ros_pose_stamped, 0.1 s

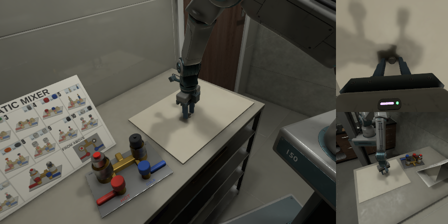R 281 -473 27, 1 0 -100, -85 -53 -1, 37. Base. Camera 542 142 571, -21 -76 -62, -94 32 -8
pose: {position: {x: 0.2806, y: -0.4730, z: 0.0273}, orientation: {x: -0.876, y: 0.483, z: -0.005, w: 0.002}}
gripper: {position: 0.0367}
base: {forward: 0.0000, left: 0.0000, turn_left: 0.000}

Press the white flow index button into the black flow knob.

pose: {position: {x: 0.2805, y: -0.4734, z: 0.0240}, orientation: {x: -0.876, y: 0.483, z: -0.005, w: 0.001}}
